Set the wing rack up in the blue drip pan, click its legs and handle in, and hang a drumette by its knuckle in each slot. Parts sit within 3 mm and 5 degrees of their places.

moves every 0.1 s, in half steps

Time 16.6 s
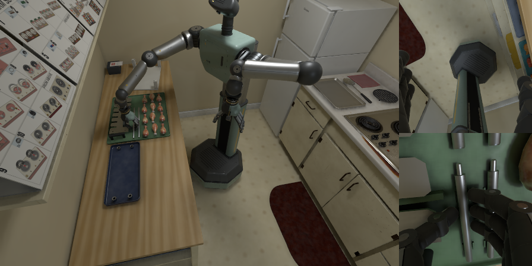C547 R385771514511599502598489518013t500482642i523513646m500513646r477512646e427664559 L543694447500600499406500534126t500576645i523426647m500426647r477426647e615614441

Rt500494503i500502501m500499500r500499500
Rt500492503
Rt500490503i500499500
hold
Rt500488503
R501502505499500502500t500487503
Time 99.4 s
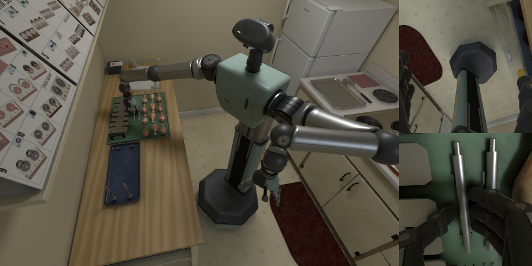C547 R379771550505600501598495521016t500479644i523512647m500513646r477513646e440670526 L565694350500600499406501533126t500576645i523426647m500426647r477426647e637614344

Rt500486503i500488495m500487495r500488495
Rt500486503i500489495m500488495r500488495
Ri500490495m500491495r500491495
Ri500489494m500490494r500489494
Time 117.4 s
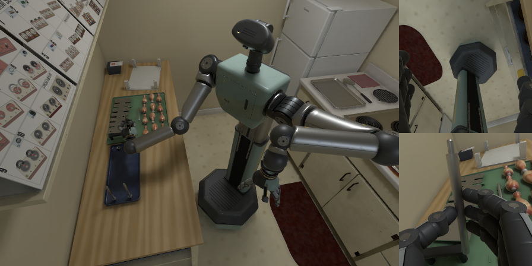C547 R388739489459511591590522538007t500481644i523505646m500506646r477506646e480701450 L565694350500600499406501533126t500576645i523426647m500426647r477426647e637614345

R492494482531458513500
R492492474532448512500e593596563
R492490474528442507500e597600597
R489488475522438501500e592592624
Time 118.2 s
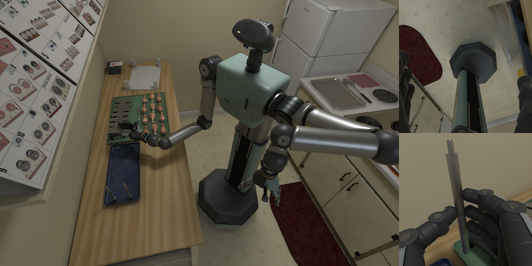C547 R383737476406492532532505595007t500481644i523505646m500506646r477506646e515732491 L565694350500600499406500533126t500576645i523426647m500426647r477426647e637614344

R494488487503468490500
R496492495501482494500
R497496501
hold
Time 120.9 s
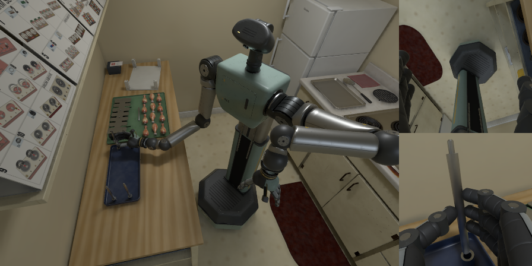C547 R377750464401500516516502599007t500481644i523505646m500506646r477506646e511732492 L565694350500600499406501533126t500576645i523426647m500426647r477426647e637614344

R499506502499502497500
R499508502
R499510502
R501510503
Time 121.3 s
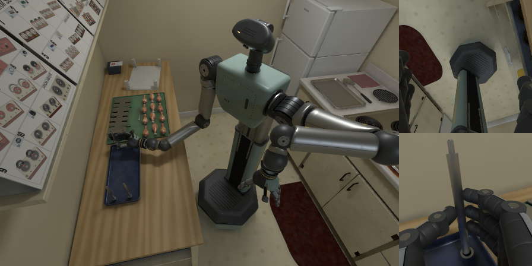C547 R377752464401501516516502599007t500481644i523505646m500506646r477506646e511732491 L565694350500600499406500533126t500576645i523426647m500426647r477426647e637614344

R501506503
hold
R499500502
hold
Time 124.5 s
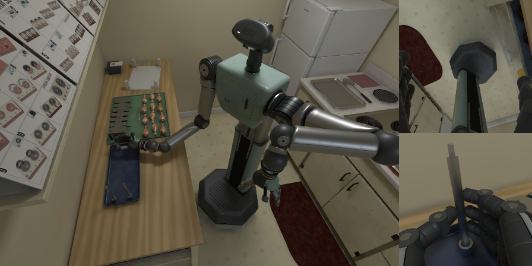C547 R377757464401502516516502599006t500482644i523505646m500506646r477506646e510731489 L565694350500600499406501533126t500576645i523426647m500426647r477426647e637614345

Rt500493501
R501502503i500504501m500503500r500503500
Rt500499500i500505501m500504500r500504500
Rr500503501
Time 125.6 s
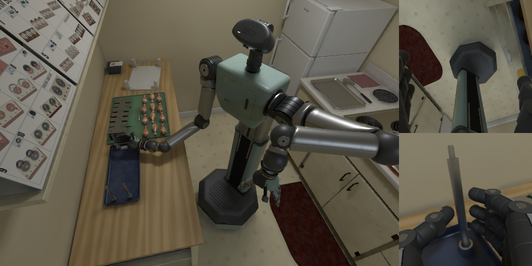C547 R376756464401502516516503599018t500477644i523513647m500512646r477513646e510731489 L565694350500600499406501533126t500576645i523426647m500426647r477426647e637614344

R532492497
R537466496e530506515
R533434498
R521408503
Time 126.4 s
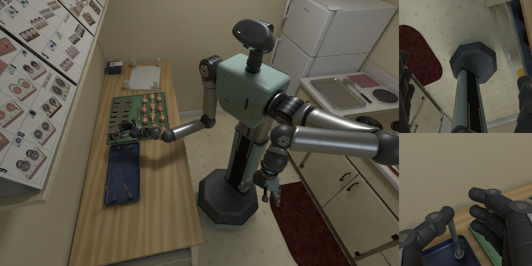C547 R385733471404516523524504597018t500477644i523513647m500512646r477513646e520732491 L565694350500600499406501533126t500576645i523426647m500426647r477426647e637614344

R508490603477530455500e463490451
R507498605473532455500e439482442
R507498605470536455500e411472435
R506498607468538456500e388452417
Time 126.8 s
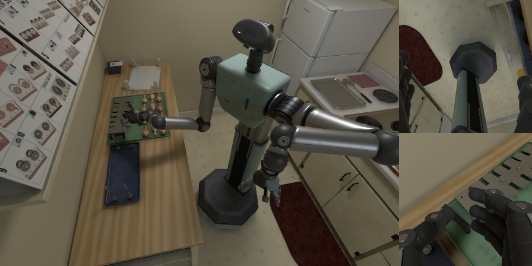C547 R387732494422551537548510587018t500477644i523513647m500513646r477513646e508729480 L565694350500600499406500533126t500576645i523426647m500426647r477426647e637614345

R505498604468540459500e374428402
R507500592470538464500e374408402
R508500583471534467500e374386407
R510502579472532468500e373364425
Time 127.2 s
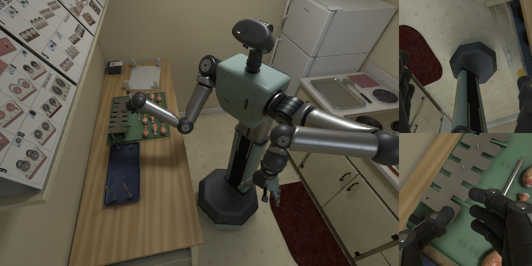C547 R388732514449577539572513569018t500477644i523513647m500513646r477513646e482711460 L565694350500600499406501533126t500576645i523426647m500426647r477426647e637614345

R510502579471532470500e370352458
R509502581470534471500e366344497
R507502589467536469500e361336545
R505502595462540466500e363330599
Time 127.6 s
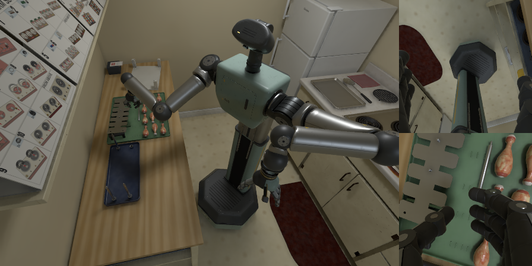C547 R390732532476593528588509547018t500477644i523513647m500513646r477513646e454678459 L565694350500600499406500533126t500576645i523426647m500426647r477426647e637614345

R506504594461538468500e386348638
R506504586463532472500e422378660
R506520570469526478500e454416656
R504556546480518486500e477458621
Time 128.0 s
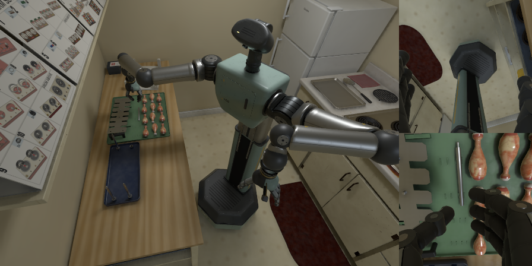C547 R391735550501600505597498522018t500477644i523513647m500513646r477513646e435651492 L565693350500600499406500533126t500576645i523426647m500426647r477426647e637614345

R502586520490508494500e493492577
R501596505e498516547
R500584500e501532526
R503560499
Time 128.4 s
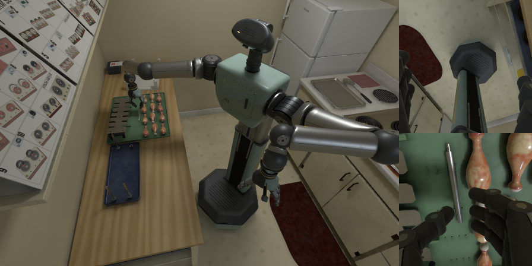C547 R391754553504600500598496519018t500477644i523513647m500513646r477513646e434653505 L565694350500600499406501533126t500576645i523426647m500426647r477426647e637614344

R503532502
R503512502
hold
hold
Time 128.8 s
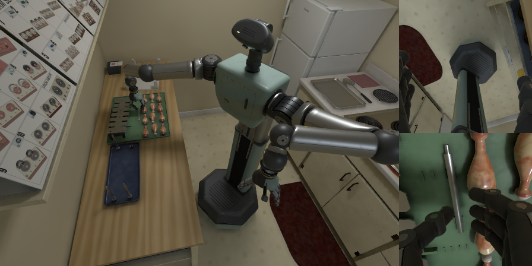C547 R391759553504600500598496519018t500477644i523513647m500513646r477513646e435656506 L565694350500600499406501533126t500576645i523426647m500426647r477426647e637614345

hold
hold
R503496499
R504496498
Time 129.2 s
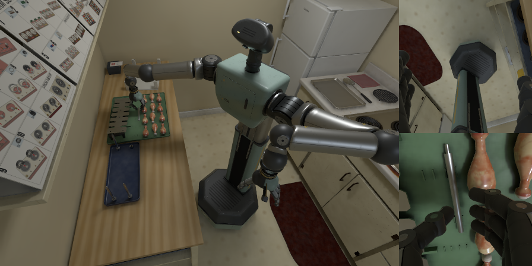C547 R391759553504600500598496519018t500477644i523513647m500513646r477513646e435656506 L565694350500600499406501533126t500576645i523426647m500426647r477426647e637614344

hold
hold
hold
R490506497
R478516494503498499500
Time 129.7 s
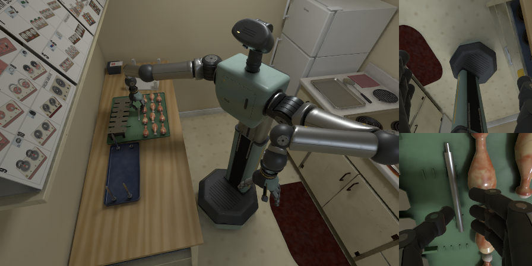C547 R390759552504600500598496519018t500477644i523513647m500513646r477513646e435656506 L565694350500600499406501533126t500576645i523426647m500426647r477426647e637614344

R471530495
R472540496502498501500
R491532499
R514514503
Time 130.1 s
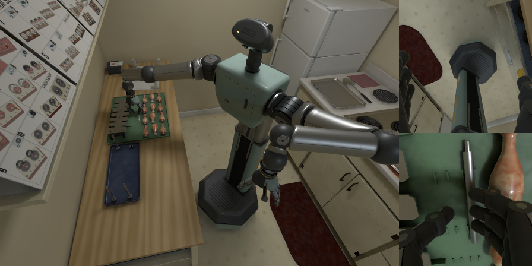C547 R385767551504600502598496520018t500477644i523513647m500513646r477513646e436662511 L565694350500600499406501533126t500576645i523426647m500426647r477426647e637614345

R528502504
R529498503
R521498503
R512500502
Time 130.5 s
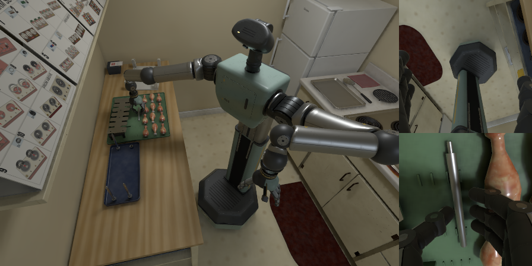C547 R390768552503600502598496520018t500477644i523513646m500513646r477513646e436662507 L565694350500600499406501533126t500576645i523426647m500426647r477426647e637614345

R499502502
R491502499i500501501
hold
R498498499
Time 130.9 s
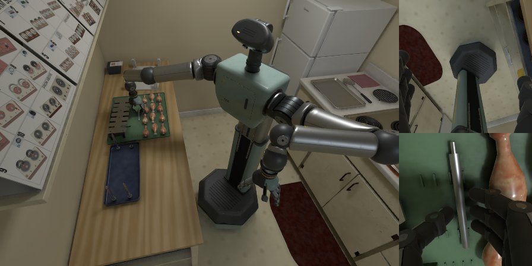C547 R388768552504600502598496520018t500477644i523514647m500513646r477513646e436662509 L565694350500600499406501533126t500576645i523426647m500426647r477426647e637614344

hold
Ri500499499
hold
R500502500
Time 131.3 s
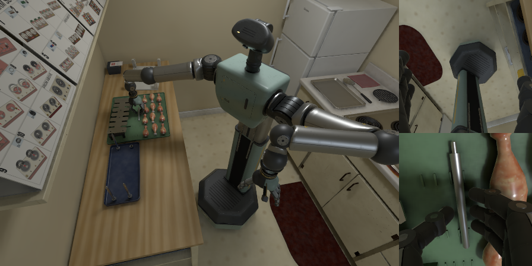C547 R388768552504600502598496520018t500477644i523513646m500513646r477513646e436662509 L565694350500600499406501533126t500576645i523426647m500426647r477426647e637614344

R500506500
R500506500
R500504500
R500502500
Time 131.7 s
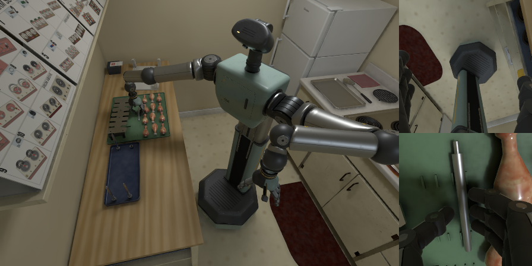C547 R387770552504600502598496520018t500477644i523513646m500513646r477513646e436663510 L565694350500600499406501533126t500576645i523426647m500426647r477426647e637614345

hold
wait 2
R504500500
R504502500
R504504500
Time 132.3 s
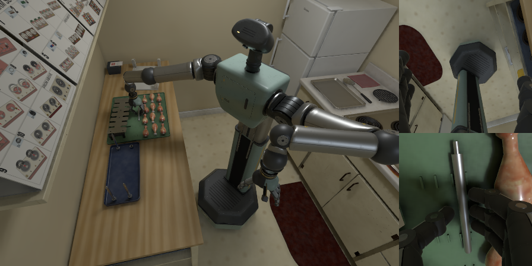C547 R388770552504600502598496520018t500477644i523513646m500513646r477513646e436664510 L565694350500600499406501533126t500576645i523426647m500426647r477426647e637614344

R504504500t500500501
hold
hold
Rt500501501
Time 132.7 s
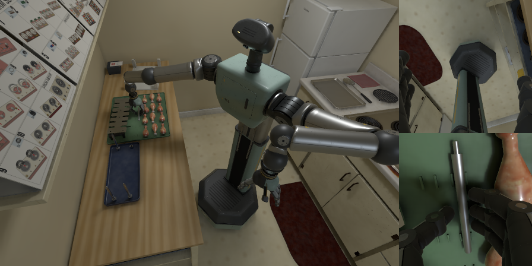C547 R388770552503600502598497520018t500477645i523512646m500513646r477513646e436664510 L565694350500600499406501533126t500576645i523426647m500426647r477426647e637614344

Rt500501501
Rt500501502
Ri500490497m500490497r500489497
Rt500500501i500487495m500487495r500487495
Rt500499500i500488495m500488495r500488495
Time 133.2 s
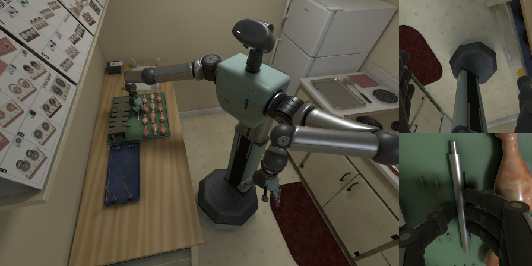C547 R388770552503600502598497520010t500477646i523504643m500504643r477505644e436664510 L565694350500600499406501533126t500576645i523426647m500426647r477426647e637614344

Rt500499499i500492495m500491495r500490495
Rt500500498i500491495m500491495r500489494
Rt500501497i500491494m500490494r500489493
Rt500504496i500491494m500491494r500490493
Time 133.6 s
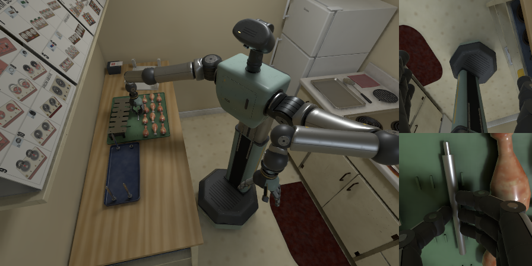C547 R389770552504600502598496520006t500474645i523498639m500498639r477498640e436664510 L565694350500600499406500533126t500576645i523426647m500426647r477426647e637614344

Rt500506496
Rt500509497i500496498m500495497r500493496
Rt500513498i500498501m500497500r500495498
hold
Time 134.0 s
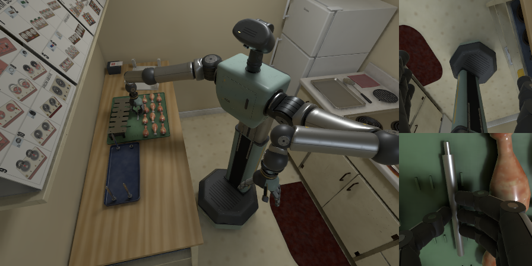C547 R389770552504600502598496520005t500476644i523498640m500498639r477498639e436664510 L565694350500600499406500533126t500576645i523426647m500426647r477426647e637614344

hold
hold
R494506499500500496500t500499500i500510506m500511506r500511506
R492506498501498491500t500503499i500509505m500509505r500509505
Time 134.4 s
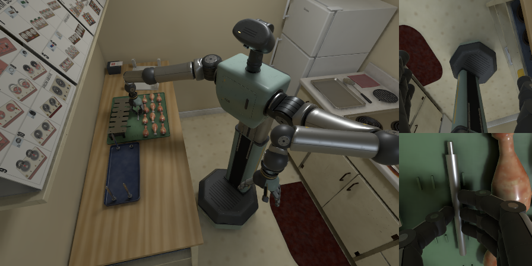C547 R388770552506600502598494520008t500478644i523503644m500503643r477503643e436664511 L565694350500600499406500533126t500576645i523426647m500426647r477426647e637614344

R492506498501498491500i500506503m500506504r500506504
R497506498501500491500t500502500i500502501m500502501r500502501
Rt500501500i500499500m500499500r500499500
R503504499t500502501
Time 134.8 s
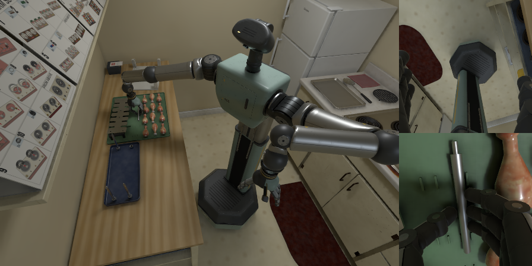C547 R387771552510599503597489520010t500481643i523508646m500508646r477508646e437666517 L565694350500600499406501533126t500576645i523426647m500426647r477426647e637614345

Rt500503500i500497499m500497499r500497499
R504506500t500504499i500497499
Rt500504499i500496499m500496499r500496499
hold
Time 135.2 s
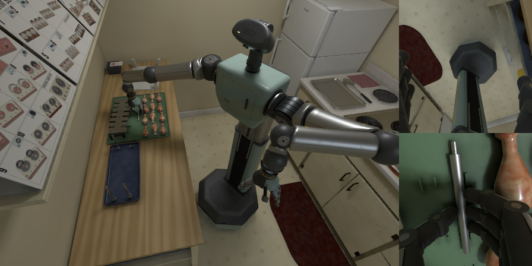C547 R388771552510599503597489520007t500482643i523507646m500507646r477507645e437666517 L565694350500600499406501533126t500576645i523426647m500426647r477426647e637614344

hold
Rt500504499
Rt500498500i500502500m500502500r500502500
Rt500496500
Rt500495500i500502500m500502500r500502500
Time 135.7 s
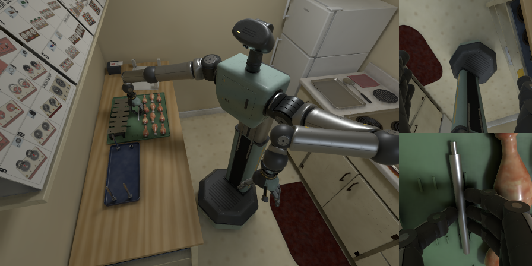C547 R388771552510599503597489520009t500482642i523508646m500508646r477508645e437666517 L565694350500600499406501533126t500576645i523426647m500426647r477426647e637614344

Rt500494501i500502500m500502500r500502500
Rt500493502i500502500m500502500r500502500
Rt500493503i500503500m500503500r500503500
Rt500495503
R501502498t500497503
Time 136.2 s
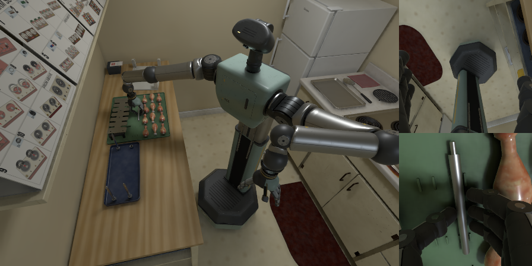C547 R388771552510599503597489520013t500481642i523511646m500511646r477511645e437666517 L565694350500600499406501533126t500576645i523426647m500426647r477426647e637614344

Rt500498502
Rt500498502
Rt500497502
hold
Rt500495502
R503504499500500500500t500494502
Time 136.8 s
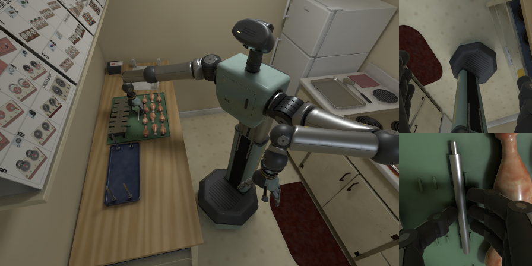C547 R388771552510599503597489520012t500482643i523511646m500512646r477512646e437666517 L565694350500600499406501533126t500576645i523426647m500426647r477426647e637614344

R503502499499500502500t500493502
R503500499499500506500t500492502
R503498499499500509500t500491502
R503498499499500509500
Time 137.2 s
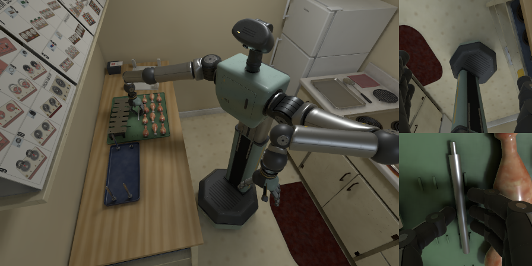C547 R388771552506600502598494520017t500477644i523511646m500512646r477512646e436665512 L565694350500600499406501533126t500576645i523426647m500426647r477426647e637614345

R501500498499500506500t500495501
R501502498t500499500
R500504500t500504499
Rt500508498
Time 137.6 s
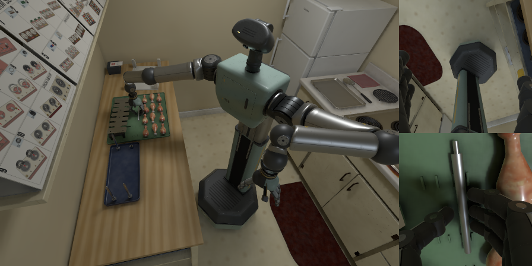C547 R387771551503600502598496521017t500477643i523511646m500512646r477512646e436664511 L565694350500600499406501533126t500576645i523426647m500426647r477426647e637614345

Rt500510498
Rt500512498
Rt500510498
Rt500504499i500489496m500489496r500489496
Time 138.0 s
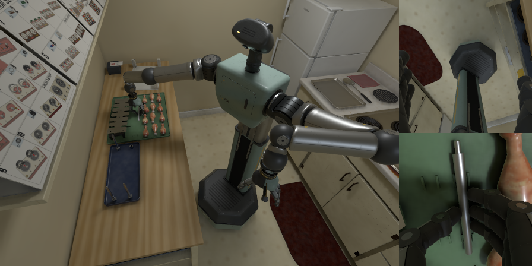C547 R387771551504600502598496521007t500487642i523511645m500512645r477512645e436665511 L565694350500600499406501533126t500576645i523426647m500426647r477426647e637614345

Rt500497501i500488495m500488495r500488495
Rt500491502
Rt500488502
Rt500488501i500495497m500495497r500495497
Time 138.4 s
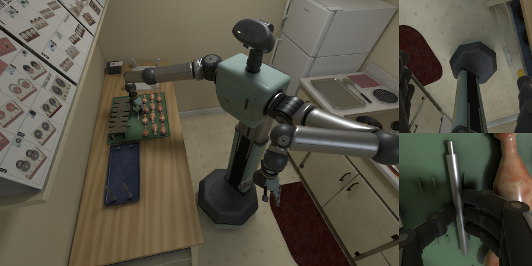C547 R388771552504600502598496520008t500478643i523503642m500503642r477504642e436664511 L565694350500600499406500533126t500576645i523426647m500426647r477426647e637614344

Ri500497499m500497499r500497499
R497502498t500495500i500499500m500499500
hold
hold
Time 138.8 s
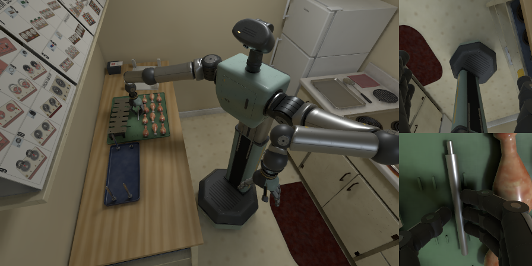C547 R388771552504600502598496520012t500474643i523503642m500503642r477504642e436664511 L565694350500600499406501533126t500576645i523426647m500426647r477426647e637614344

Rt500512499
Rt500513499
hold
Rt500507500i500498499r500497499
